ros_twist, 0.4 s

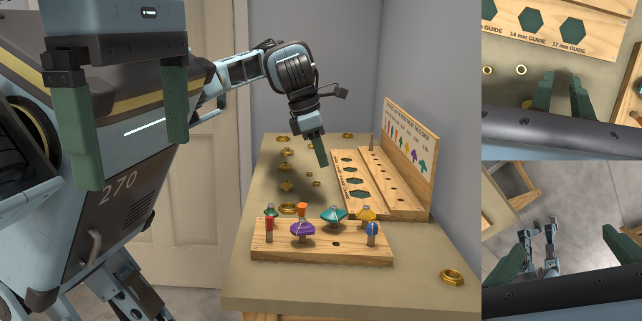R 349 -275 301, 1 -1 -100, 0 -100 1, 110. L 398 307 100, 31 10 -95, 26 -96 -1, 24. Base. Camera 547 -522 396, -37 87 -33, 92 38 -4

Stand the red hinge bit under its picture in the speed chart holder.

right_twist: {linear: {x: 0.000, y: 0.000, z: 0.000}, angular: {x: 0.00, y: 0.00, z: 0.00}}
right_gripper: {position: 0.110}
left_twist: {linear: {x: -0.027, y: -0.147, z: 0.005}, angular: {x: 0.00, y: 0.02, z: 0.00}}
left_gripper: {position: 0.024}
cmd_vel: {linear: {x: 0.000, y: 0.000}, angular: {z: 0.000}}
